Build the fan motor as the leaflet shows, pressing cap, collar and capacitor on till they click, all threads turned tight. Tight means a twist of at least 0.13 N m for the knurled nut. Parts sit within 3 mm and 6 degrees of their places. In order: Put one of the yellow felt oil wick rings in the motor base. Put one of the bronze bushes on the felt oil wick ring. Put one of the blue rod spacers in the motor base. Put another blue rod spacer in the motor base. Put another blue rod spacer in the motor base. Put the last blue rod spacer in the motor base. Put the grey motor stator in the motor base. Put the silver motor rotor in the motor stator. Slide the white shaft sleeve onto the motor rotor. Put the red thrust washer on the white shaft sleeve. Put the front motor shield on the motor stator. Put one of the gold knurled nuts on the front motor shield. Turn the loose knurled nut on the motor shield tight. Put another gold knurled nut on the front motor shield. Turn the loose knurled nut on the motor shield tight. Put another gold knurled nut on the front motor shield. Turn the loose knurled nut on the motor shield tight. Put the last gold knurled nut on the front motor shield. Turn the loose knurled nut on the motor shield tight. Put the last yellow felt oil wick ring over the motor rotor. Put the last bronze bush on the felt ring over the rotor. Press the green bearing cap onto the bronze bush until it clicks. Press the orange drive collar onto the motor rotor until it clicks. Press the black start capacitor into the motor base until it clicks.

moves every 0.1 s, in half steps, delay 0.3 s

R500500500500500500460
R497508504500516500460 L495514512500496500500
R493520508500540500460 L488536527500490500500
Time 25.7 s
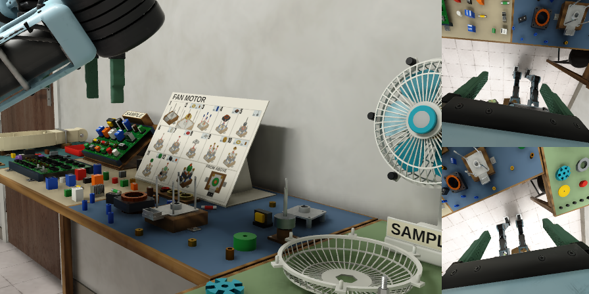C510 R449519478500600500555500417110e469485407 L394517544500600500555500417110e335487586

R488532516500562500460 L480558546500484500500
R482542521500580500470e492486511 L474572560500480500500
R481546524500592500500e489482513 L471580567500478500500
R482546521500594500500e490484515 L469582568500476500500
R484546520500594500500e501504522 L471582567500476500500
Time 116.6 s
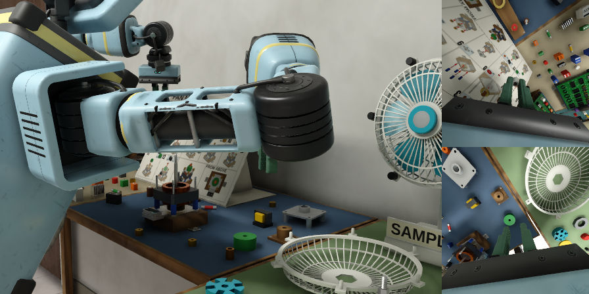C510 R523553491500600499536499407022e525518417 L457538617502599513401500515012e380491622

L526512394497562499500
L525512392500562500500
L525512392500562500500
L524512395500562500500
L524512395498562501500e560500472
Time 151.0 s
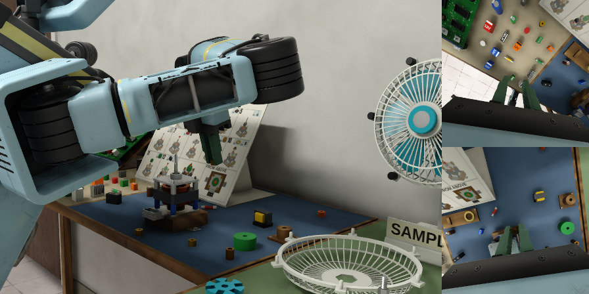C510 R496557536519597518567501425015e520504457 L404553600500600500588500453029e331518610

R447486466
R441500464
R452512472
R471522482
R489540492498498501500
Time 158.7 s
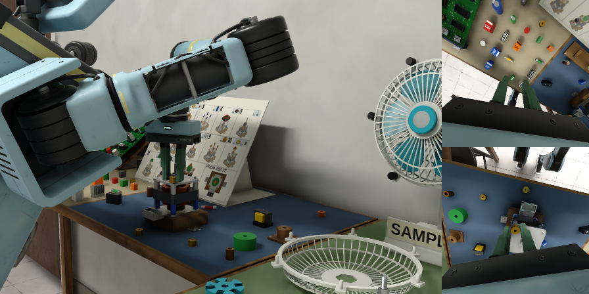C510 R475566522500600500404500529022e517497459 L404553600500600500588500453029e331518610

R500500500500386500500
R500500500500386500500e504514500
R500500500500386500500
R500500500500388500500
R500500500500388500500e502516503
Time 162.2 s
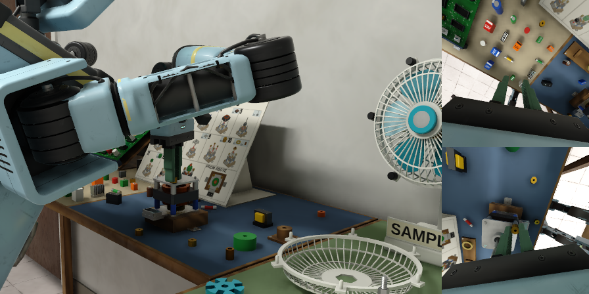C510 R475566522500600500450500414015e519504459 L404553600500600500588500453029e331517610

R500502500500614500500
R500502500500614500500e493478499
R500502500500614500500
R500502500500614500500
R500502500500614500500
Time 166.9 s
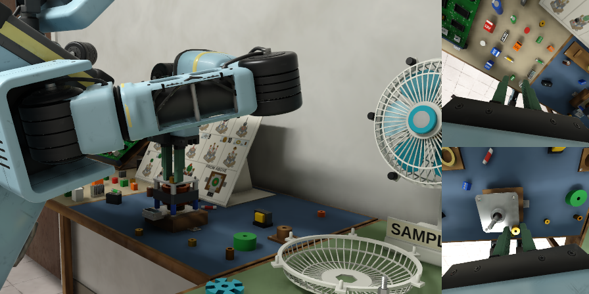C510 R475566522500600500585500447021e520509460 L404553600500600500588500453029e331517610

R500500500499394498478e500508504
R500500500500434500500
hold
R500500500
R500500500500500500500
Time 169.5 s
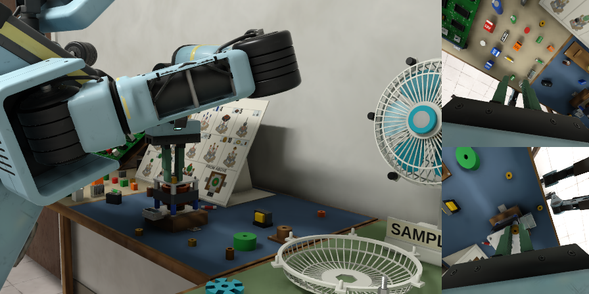C510 R475566522500600500408500460015e519502459 L404553600500600500588500453029e331517610

R500502500502614499500
R500502500502612499500
R500502500500612500500e491476500
R500502500500614500500
R500502500500614500500
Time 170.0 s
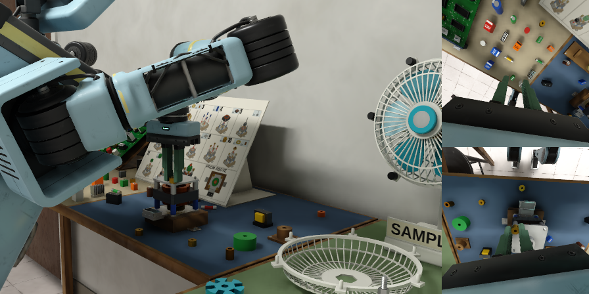C510 R475566522500600500421500561015e517496459 L404553600500600500588500453029e331517610

R500502500500614500500e489476501
R500502500500614500500
R500502500500614500500
R500502500500606500510e487476501
R500502500500566500507
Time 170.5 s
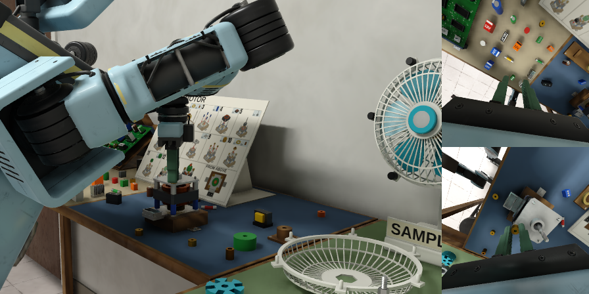C510 R475566522500600500515500599015e514490459 L404553600500600500588500453029e331517610

R500500500500524500500
hold
hold
hold
hold
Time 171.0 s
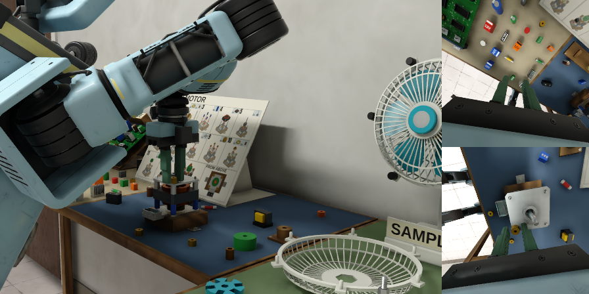C510 R475566522500600499570500571025e512485459 L404553600500600500588500453029e331517610

hold
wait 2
R500500500500452500500
R500500500500406500500
R500502500500388500500e513524499
R500502500500386500500
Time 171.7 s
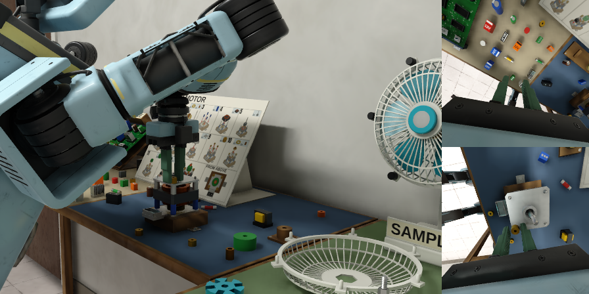C510 R475566522500600500570500572022e512485459 L404553600500600500588500453029e331517610

R500500500500386500500
R500500500500386500500e509522500
R500500500500386500500
R500500500500386500500
R500500500500388500500e507520501
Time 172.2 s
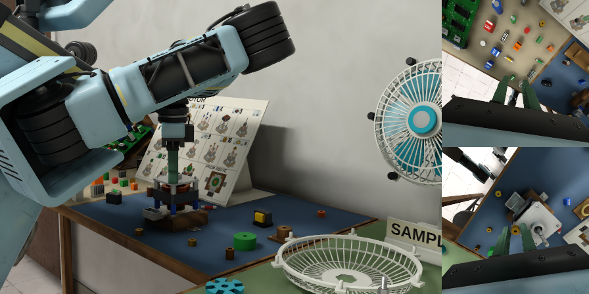C510 R475566522500600500479500598022e515492459 L404553600500600500588500453029e331517610

R500500500500388500500
R500500500500386500500e506516499
R500500500500386500500
R500500500500386500500
R500500500500386500500e504514500
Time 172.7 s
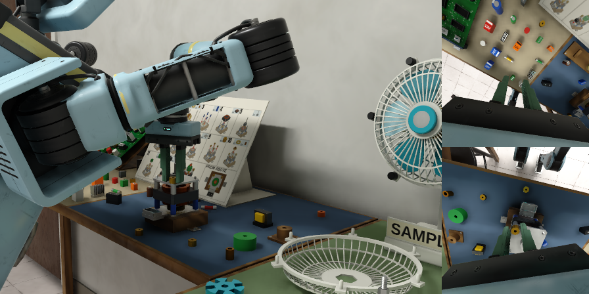C510 R475566522500600500404500529022e518498459 L404553600500600500588500453029e331517610

R500500500500386500500
R500500500500386500500
R500502500500388500500e504516500
R500500500500388500500
R500500500499386498500
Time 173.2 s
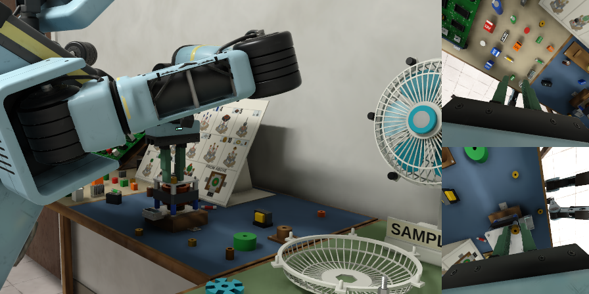C510 R475566522500600500429500430022e519503459 L404553600500600500588500453029e331517610

R500500500499386498500e502514503
R501500502500386500500
R500500500498386501500e503512501
R500500500498386501500
R500500500500386500500
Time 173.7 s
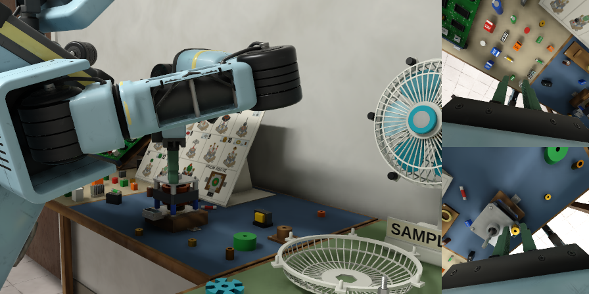C510 R475566522500600500526500404022e520507460 L404553600500600500588500453029e331517610

R500500500500386500500e501510502
R500500500500386500500
R500500500500388500500
R500502500500396500478e501510502
R500500500500434500500
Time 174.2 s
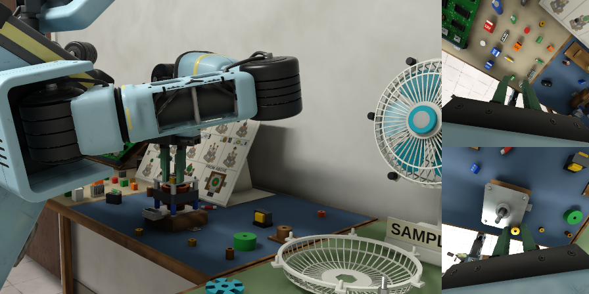C510 R475566522500600500597500477022e521511460 L404553600500600500588500453029e331517610

R500500500500476500500
R500500500
hold
hold
hold
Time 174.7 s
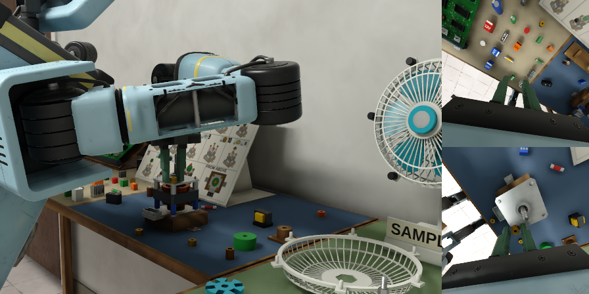C510 R475566522500600500588501547022e521513460 L404553600500600500588500453029e331517610

hold
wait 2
R500500500502546499500
R500500500502594499500
R500500500500612500500e497484499
R500500500500612500500
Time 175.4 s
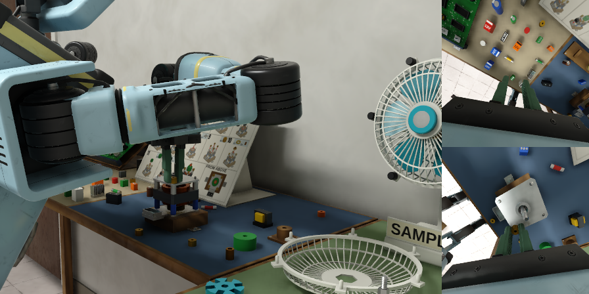C510 R475566522500600500590500543015e521513460 L404553600500600500588500453029e331517610

R500500500500614500500
R500500500500614500500e499488498
R500500500500614500500
R500500500500614500500e498482497
R500500500500614500500
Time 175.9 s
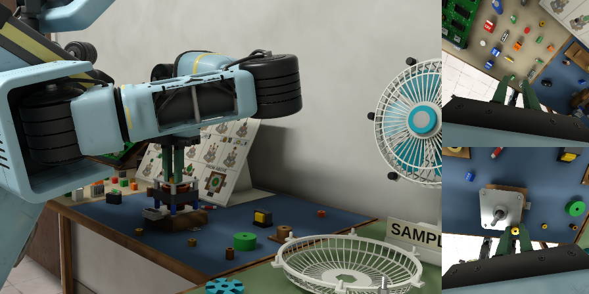C510 R475566522500600500582500443015e521510460 L404553600500600500588500453029e331518610

R500500500500614500500
R500500500500614500500e497486499
R500500500502614499500
R500500500502614499500e496482497
R500500500500612500500
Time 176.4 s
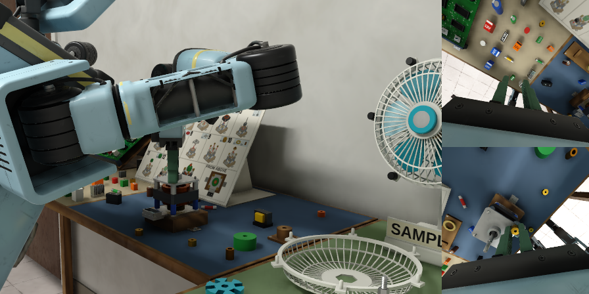C510 R475567522500600499490499401015e520507460 L404553600500600500588500453029e331518610

R500500500501612502500e495480496
R500500500502614499500
R500500500500614500500
R500500500500614500500e494484501
R500500500500614500500
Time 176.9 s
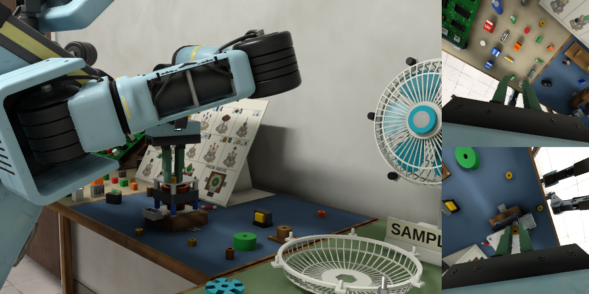C510 R475567522500600500408500460015e519502459 L404553600500600500588500453029e331517610

R500500500500614500500e491476500
R500500500500614500500
R500500500500614500500
R500500500500614500500e491478500
R500500500500614500500
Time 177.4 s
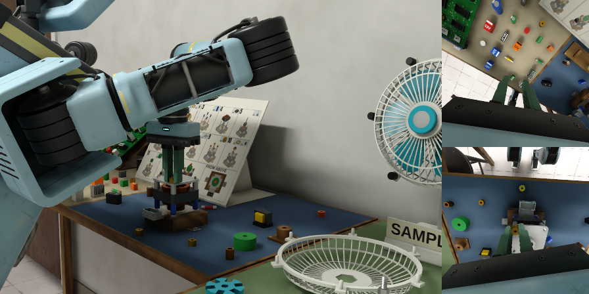C510 R475567522500600500421500561015e517497459 L404553600500600500588500453029e331517610

R500500500500612500500
R500500500500612500500e488476502
R500500500500614500500
R500502500500606500510
R500500500500566500507
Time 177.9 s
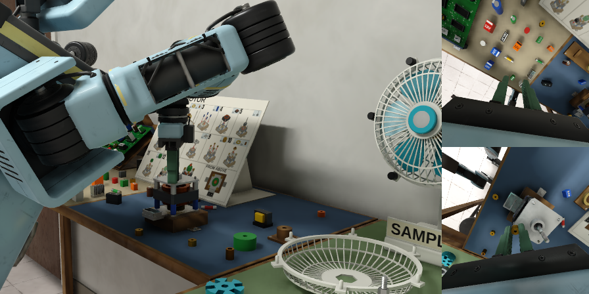C510 R475567522500600500515500599015e515491459 L404553600500600500588500453029e331517610

R500500500500524500500
R500500500
hold
hold
R500500500500452500500e501504502
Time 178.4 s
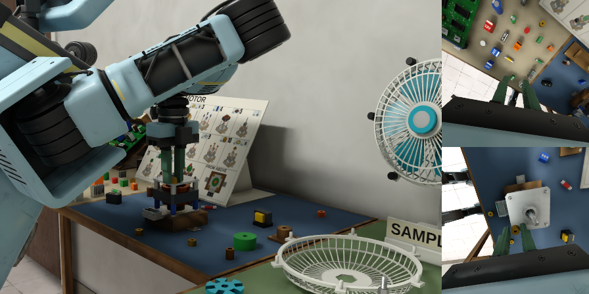C510 R475567522500600500570501572022e513487459 L404553600500600500588500453029e331517610

R500500500500406500500
R500500500502388499500
R500500500502388499500
R500500500500388500500e509520500
R500500500500386500500
R500500500500386500500
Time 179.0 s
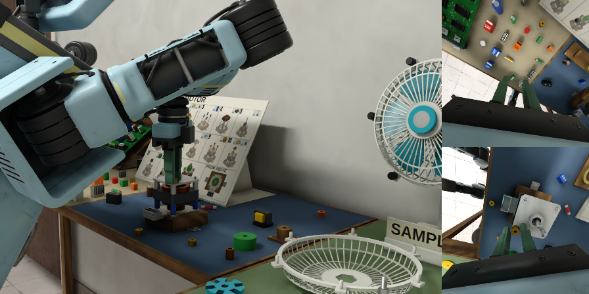C510 R475567522500600500521500598022e514490459 L404553600500600500588500453029e331517610

R500500500499386498500e508522502
R501500502500388500500
R500500500500388500500e506516499
R500500500500386500500
R500500500500386500500
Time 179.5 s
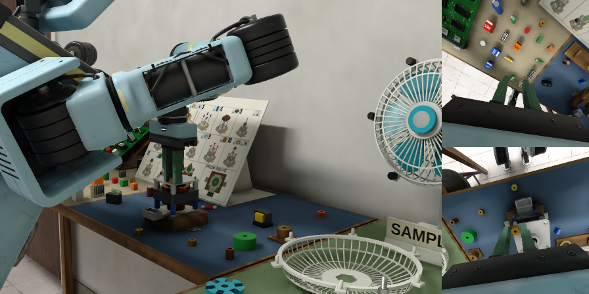C510 R475567522500600500425500566022e517496459 L404553600500600500588500453029e331517610

R500502500500388500500e504514500
R502500499500388500500
R500500500500386500500
R500500500500386500500
R500500500500386500500e503512501
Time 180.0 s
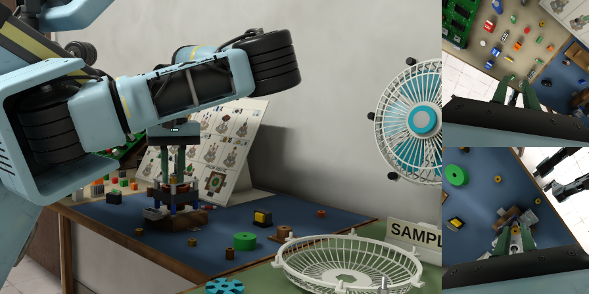C510 R475567522500600500406500467022e519501459 L404553600500600500588500453029e331517610

R500500500500388500500
R500500500499388498500
R500500500499386498500e504516503
R500500500500386500500
R500500500500388500500e503512498
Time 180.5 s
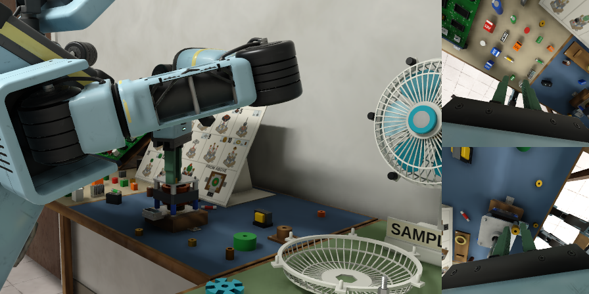C510 R475567522500600500483500401022e520506459 L404553600500600500588500453029e331517610

R500502500500388500500
R500500500500394500492e499506503
R500500500498434501500
R500500500500476500500
R500500500500496500493
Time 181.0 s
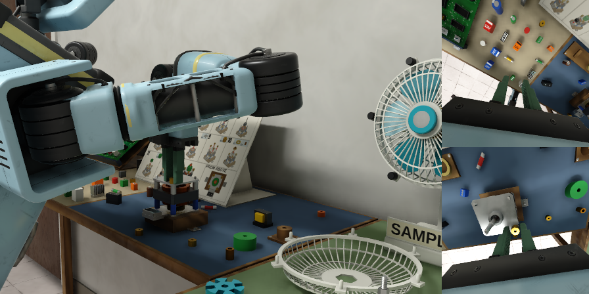C510 R475567522500600500578500437022e521510460 L404553600500600500588500453029e331517610

hold
R500500500500500500494
hold
hold
hold
hold
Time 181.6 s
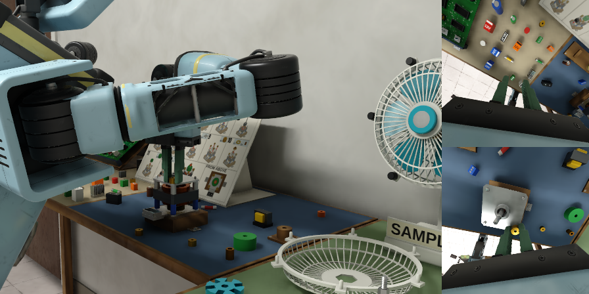C510 R475567522500600500593500463015e521510460 L404553600500600500588500453029e331517610

R500500500500548500500
R500500500500594500500
R500500500500610500500e497486499
R500500500500610500500
R500500500500610500500
R500500500500610500500e496482500
R500500500500612500500
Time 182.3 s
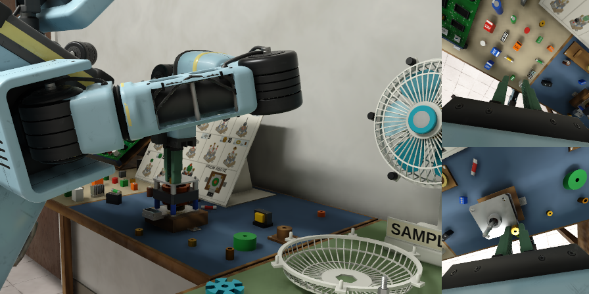C510 R475567522500600500551500414015e520509460 L404553600500600500588500453029e331517610

R500500500500612500500
R500500500500612500500e496484500
R500500500500612500500
R500500500500610500500
R500500500500610500500e495478498
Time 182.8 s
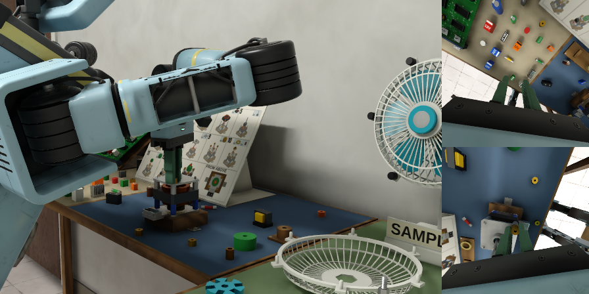C510 R475567522500600500451500413015e520505459 L404553600500600500588500453029e331517610

R500500500500612500500
R500500500500612500500
R500500500500610500500
R500500500500610500500e493478499
R500500500500612500500
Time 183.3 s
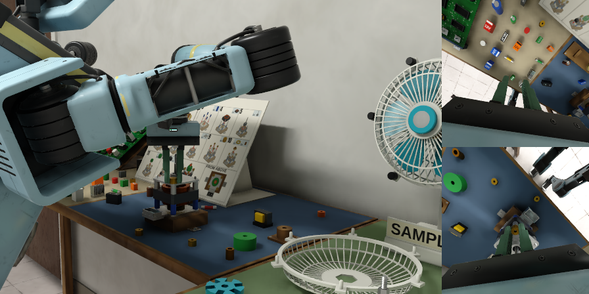C510 R475567522500600500400500498015e518500459 L404553600500600500588500453029e331517610

R500500500500614500500
R500500500500614500500e491478500
R500498500500610500500
R500498500500598500500
R500498500500582500500
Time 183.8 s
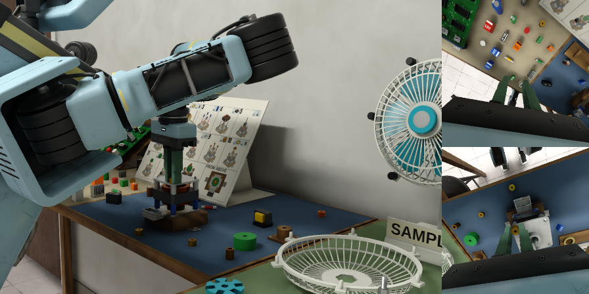C510 R475567522500600500447500585016e517496459 L404553600500600500588500453029e331517610

R500500500500548500500
R500500500500518500500
hold
hold
R500500500500534500500e492486502
